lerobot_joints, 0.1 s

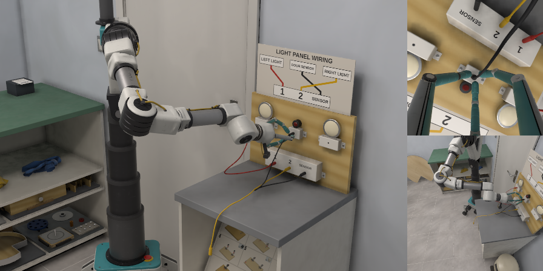R joints 12 68 -29 110 103 -15 -132, 634 -283 189, 73 61 -32, -64 77 0, 17, tips 0 -15 199, 13 7 199, -13 8 199. Torso joints 501. Base. Camera 101 -2185 927, 10 93 -35, 99 -11 0
{"j1.pos": 11.9, "j2.pos": 68.5, "j3.pos": -28.9, "j4.pos": 110.3, "j5.pos": 103.3, "j6.pos": -15.5, "j7.pos": -131.7, "grip.pos": 10, "thumb_x.pos": 0.0, "thumb_y.pos": -14.8, "thumb_z.pos": 199.4, "index_x.pos": 12.5, "index_y.pos": 7.5, "index_z.pos": 199.2, "middle_x.pos": -12.8, "middle_y.pos": 7.6, "middle_z.pos": 199.3, "t1.pos": 500.6, "forward.pos": 0.0, "left.pos": 0.0, "turn_left.pos": 0.0}

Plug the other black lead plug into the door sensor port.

{"j1.pos": 11.8, "j2.pos": 68.4, "j3.pos": -28.8, "j4.pos": 110.3, "j5.pos": 103.5, "j6.pos": -15.6, "j7.pos": -131.8, "grip.pos": 8, "thumb_x.pos": 0.0, "thumb_y.pos": -11.5, "thumb_z.pos": 200.1, "index_x.pos": 10.7, "index_y.pos": 6.4, "index_z.pos": 199.6, "middle_x.pos": -10.0, "middle_y.pos": 5.6, "middle_z.pos": 199.7, "t1.pos": 500.6, "forward.pos": -0.1, "left.pos": 0.2, "turn_left.pos": 0.0}
